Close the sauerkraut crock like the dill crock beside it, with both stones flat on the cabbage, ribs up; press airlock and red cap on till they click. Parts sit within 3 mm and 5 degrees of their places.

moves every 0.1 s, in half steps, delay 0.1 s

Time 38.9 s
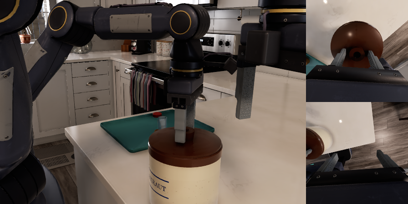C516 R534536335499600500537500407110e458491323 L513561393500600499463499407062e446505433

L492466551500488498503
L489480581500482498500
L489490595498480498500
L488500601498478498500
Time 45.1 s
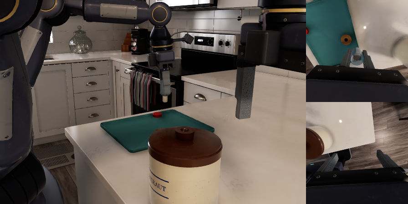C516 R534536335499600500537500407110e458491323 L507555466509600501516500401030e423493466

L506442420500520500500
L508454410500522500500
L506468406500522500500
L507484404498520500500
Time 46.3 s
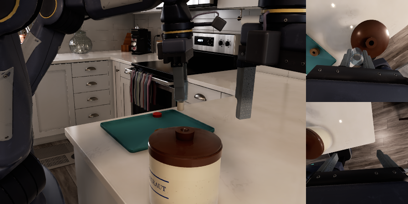C516 R534536335499600500537500407110e458491323 L513545404508600497471499404030e438498440

L501510452498510500500
L499504480
L497500493
hold
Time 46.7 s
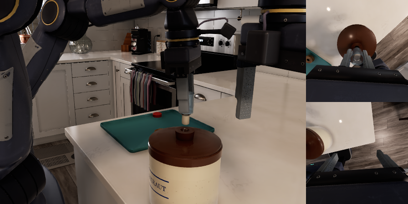C516 R534536335499600500537500407110e458491323 L514548393508600496464499407030e442502433

hold
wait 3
L495496503
hold
L498498502
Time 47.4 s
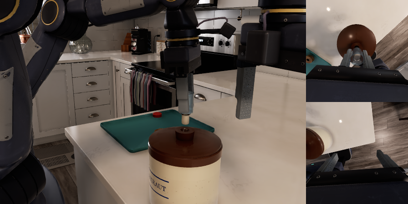C516 R534536335499600500537500407110e458491323 L514547393508600496464499407030e442501434

hold
hold
L496510501500502498500
L496522501
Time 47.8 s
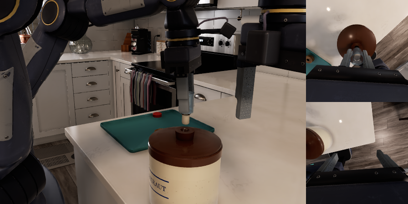C516 R534536335499600500537500407110e458491323 L514548393508600496464499407030e442501433

L496526501
L496528501
L498522502
L498516502
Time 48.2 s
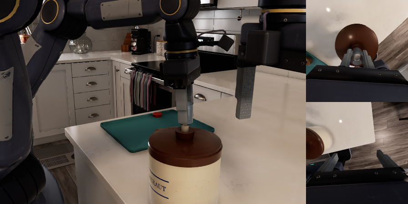C516 R534536335499600500537500407110e458491323 L514554393509600496463500407030e441501435

L496510501
hold
hold
L498510500
L498518500
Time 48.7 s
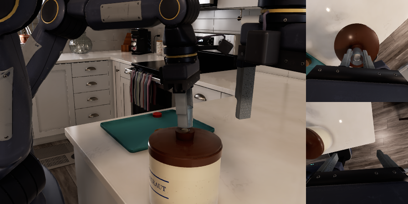C516 R534536335499600500537500407110e458491323 L514555393509600496463500407030e441501435

L498528500
L500534500
L500538500
L498540500502500502500
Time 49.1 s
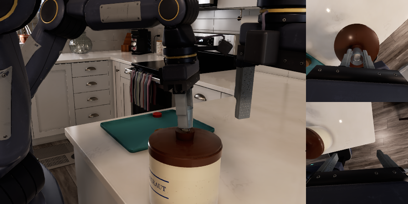C516 R534536335499600500537500407110e458491323 L514556393510599496463500407030e441501435

hold
L498538500
L498528500
L498516500
L498502502
L496492501
L496488501
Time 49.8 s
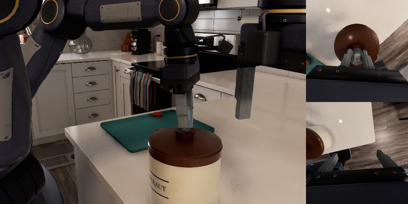C516 R534537335499600500537500407110e458492323 L514556393510599496463500407030e441501435

hold
hold
hold
hold
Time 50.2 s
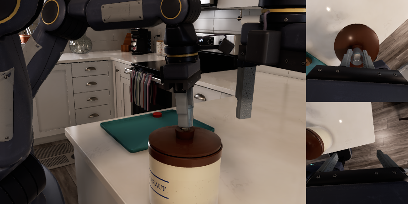C516 R534536335499600500537500407110e458491323 L514555393508600497463500407030e441501435

L498500500
L498506500500500500522
L496504501
hold
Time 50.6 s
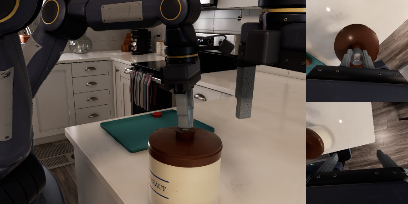C516 R534536335499600500537500407110e458491323 L514555393509600497463500407030e441501435

hold
hold
hold
L498496502
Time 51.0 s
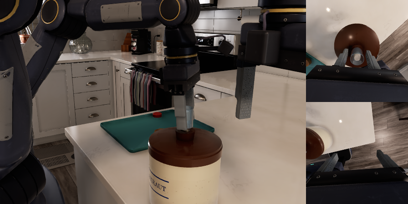C516 R534536335499600500537500407110e458491323 L514556393509600496463500407052e441501435

L498478502
L495458503500500500497
L495442519500492500500
L494438542500482500500
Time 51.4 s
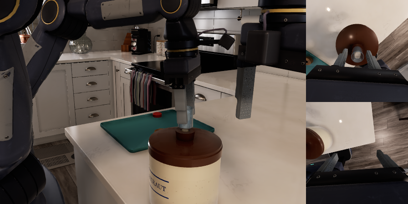C516 R534536335499600500537500407110e458491323 L514551393508600497463500407052e441501434

L491454571500470500500
L489476595500460500500
L490486606500456500500
L490486606500456500500
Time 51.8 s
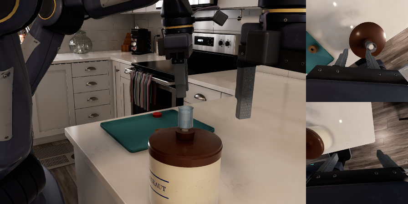C516 R534536335499600500537500407110e458491323 L513542408509600498484500401049e437497440

L488490605500454500500
L488496605500454500500
L487502609502452500500
L488510605502452500500
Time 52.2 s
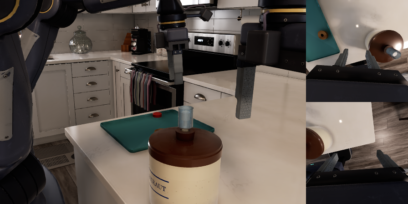C516 R534536335499600500537500407110e458491323 L511540431509600501519500402049e431493450

L488520603500452500500
L488526601500454500500
L489534599500454500500
L489540597500454500500
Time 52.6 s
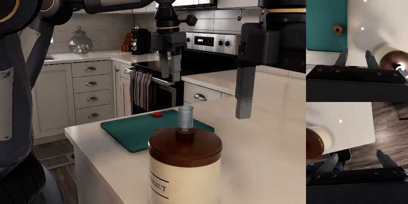C516 R534536335499600500537500407110e458491323 L509544453507600504552500415049e427492457

L490546594502454500500
L490550594502454500500
L490550592500456498500
L488550591500454498500
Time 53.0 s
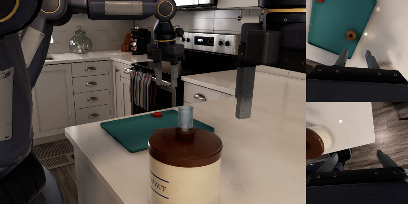C516 R534536335499600500537500407110e458491323 L507554474505600507578501438049e426493462

L488550593500454500500
L488550593500456500500
L490550590500456500500
L490552592502454500500
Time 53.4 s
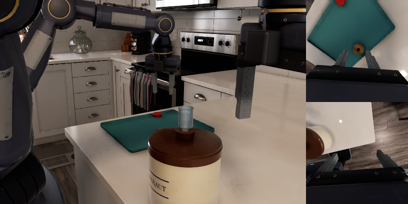C516 R534536335499600500537500407110e458491323 L505565494503600508595500468049e429496468

L490550592502454500500
L488548589500456498500
L488550591500456498500
L488550591500456500500
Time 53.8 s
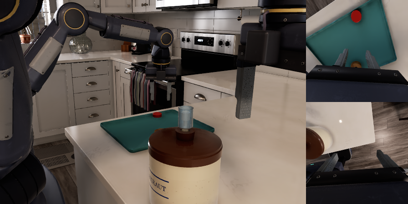C516 R534536335499600500537500407110e458491323 L504577514499600509600500502049e435503474

L491546586500458500500
L490544579502460500500
L493532556502472500500
L494520536500482498500
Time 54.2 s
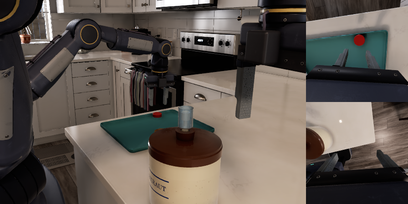C516 R534536335499600500537500407110e458491323 L502587533496600508594501534049e442514483

L495508517500490498500
hold
hold
hold
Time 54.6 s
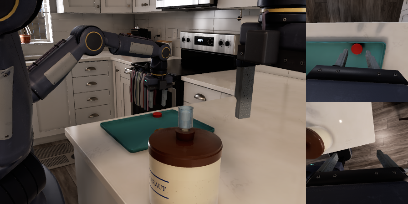C516 R534536335499600500537500407110e458491323 L501590538496600508590500543049e443518486

hold
hold
L498498498
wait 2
L498500500
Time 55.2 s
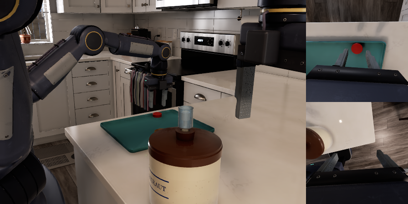C516 R534536335499600500537500407110e458491323 L501590538496600508591500542049e443518485

hold
L498506500
L498516500
L498528500
L498534502
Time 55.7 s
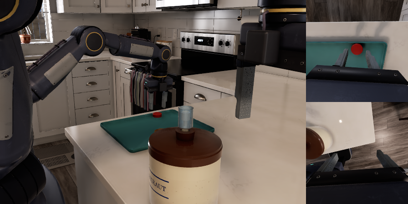C516 R534536335499600500537500407110e458491323 L501593538496600508591500542049e443518486

L498534502
L496530499
L496520499
hold
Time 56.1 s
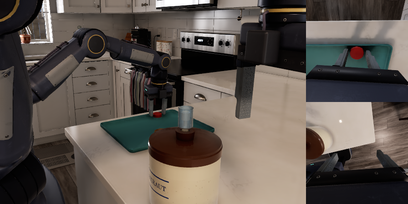C516 R534536335499600500537500407110e458491323 L501600538496600508591500542049e444520486

L498500500
L498498500500500500460
L498498500500500500460
L498498500500500500460
hold
L498500500500500500461
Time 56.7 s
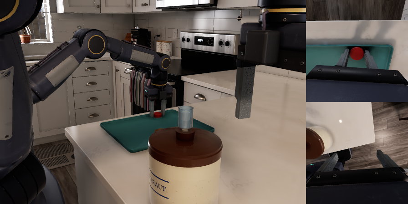C516 R534536335499600500537500407110e458491323 L501600538496600508591500542039e445520486

hold
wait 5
L498478500
L499456494500504500500
L501442468500516498500
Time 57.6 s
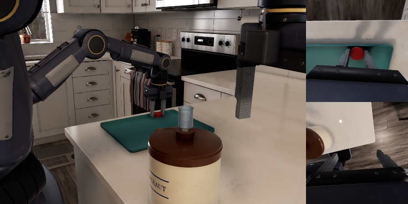C516 R534536335499600500537500407110e458491323 L501599538496600508591501542038e444520486

L504442436500530500500
L505444416500540500500
L506448406500546500500
L507450404500548500500
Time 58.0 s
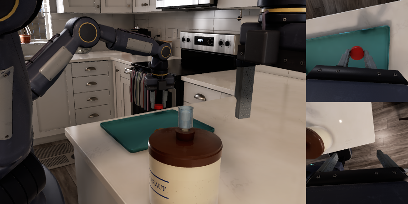C516 R534536335499600500537500407110e458491323 L502587526498600509597500523038e439510479

L507448402500548500500
L506450406498546502500
L507448402498548502500
L507450404500548500500
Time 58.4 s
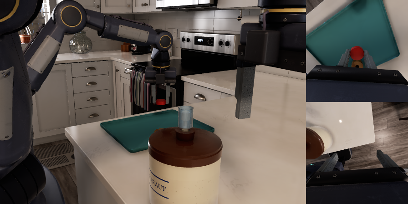C516 R534536335499600500537500407110e458491323 L504576505501600509599500487038e433500471

L505448402500548500500
L505450404500546500500
L507448402498548500500
L507450404498548500500
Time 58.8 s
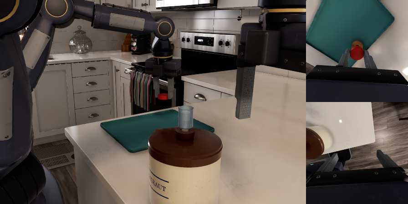C516 R534536335499600500537500407110e458491323 L506565483504600508588500452038e427495465

L506450406500546500500
L505450402500548500500
L505452400500548500500
L507456402500546500500
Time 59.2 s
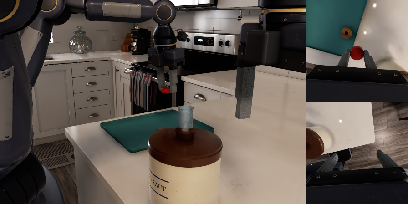C516 R534536335499600500537500407110e458491323 L508554462507600506565500424038e425492460

L508458398498548500500
L506466398498548500500
L504470393500550500500
L504476393500550500500
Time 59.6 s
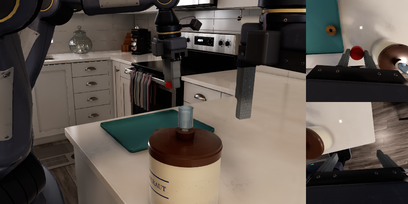C516 R534536335499600500537500407110e458491323 L510545440509600503534500406038e428492453

L506482394500548500500
L507488392500548500500
L506494394498548500500
L506496398498546500500
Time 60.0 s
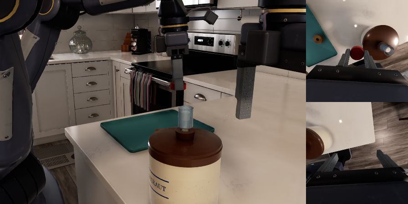C516 R534536335499600500537500407110e458491323 L512541416509600500497501400038e434495444

L503498405500542500500
L501500429500530500500
L501500456498520500500
L499498480
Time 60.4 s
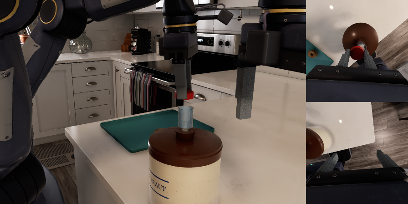C516 R534536334499600500537500407110e458491323 L513541396508600498467500406038e441501433

hold
hold
hold
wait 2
L495500503
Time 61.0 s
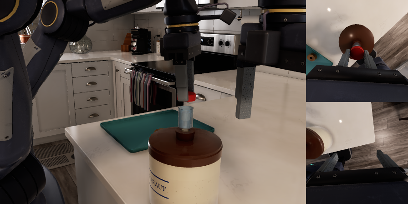C516 R534536335499600500537500407110e458491323 L514541393508600496463500407038e442502431

hold
hold
hold
L498512502502502498500
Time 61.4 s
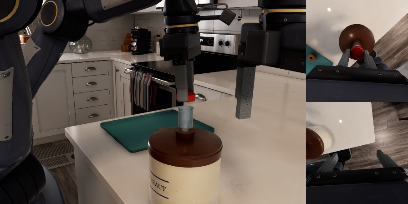C516 R534536335499600500537500407110e458491323 L513541393508600496463500407038e442502432

L498526502
L498530502
L498524502
L496512501
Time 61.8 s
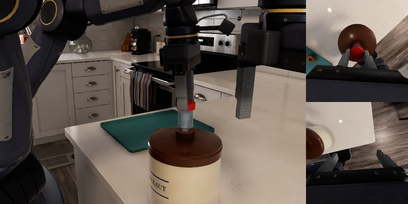C516 R534536335499600500537500407110e458491323 L514547393508600497462501407038e441501433

L496504501
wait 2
L498508502
L498514502
L498522502
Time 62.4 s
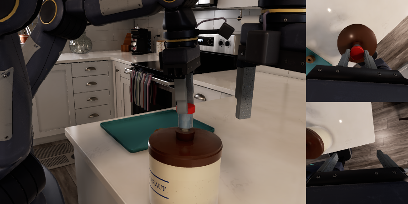C516 R534536335499600500537500407110e458491323 L514548393509600497462501407038e441501433

L498528502
L498530502
L498532502
L498534502
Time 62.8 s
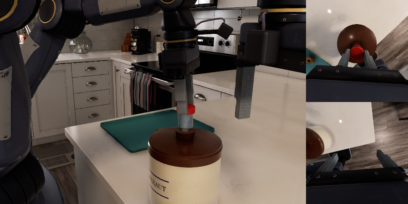C516 R534536335499600500537500407110e458491323 L514548393510599497463501407038e440500434

L498530502
L498520502
L498508502
L498496502
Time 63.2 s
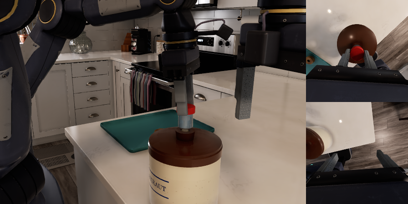C516 R534537335499600500537500407110e458491323 L514548393510599497463501407038e441501434

L498486502
L496484501
L494486501
hold
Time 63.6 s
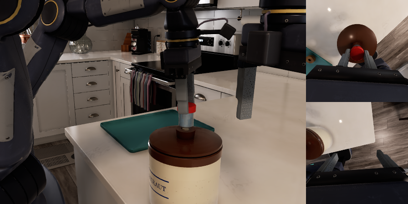C516 R535536335499600500537500407110e458491323 L514548393508600498462501407038e441501433

hold
L498500502
L498506502500500500521
hold
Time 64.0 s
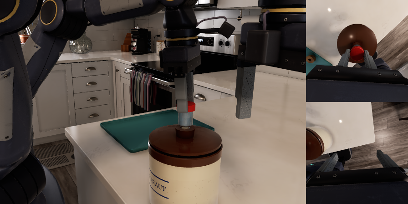C516 R534536335499600500537500407110e458491323 L514547393508600497462501407038e441501433

L496498501
hold
hold
hold
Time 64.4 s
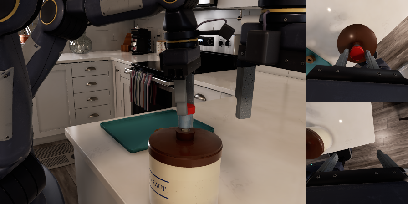C516 R534536335499600500537500407110e458491323 L514548393509600497463501407054e441501433

L498498500
L498484500
L493466503500500498521
L478454509
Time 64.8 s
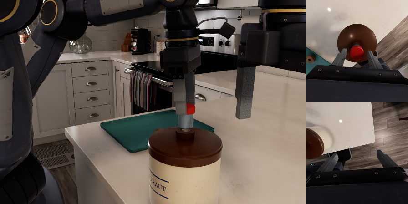C516 R534536335499600500537500407110e458491323 L514547393508600497462501407059e441501433

L459446516
L440454523
L431464528
L442478523
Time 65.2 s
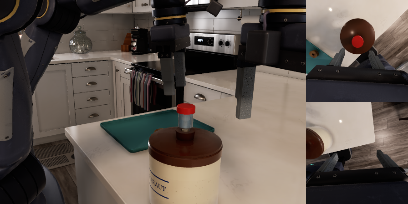C516 R534536335499600500537500407110e458491323 L506536396509600498463501407075e435496436

L459484516
L479492507500500502500
hold
hold
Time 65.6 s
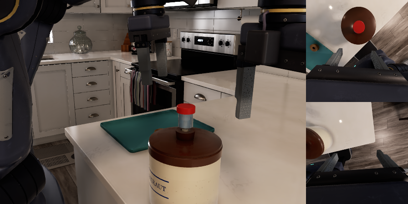C516 R534536335499600500537500407110e458491323 L497533400509600497462501407080e427491441

hold
hold
hold
hold
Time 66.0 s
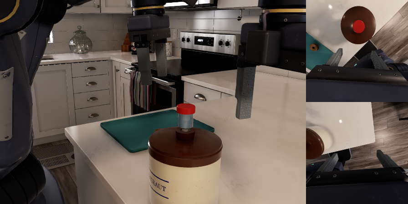C516 R534536335499600500537500407110e458491323 L497533400509600497462501407080e427491441

hold
hold
hold
hold
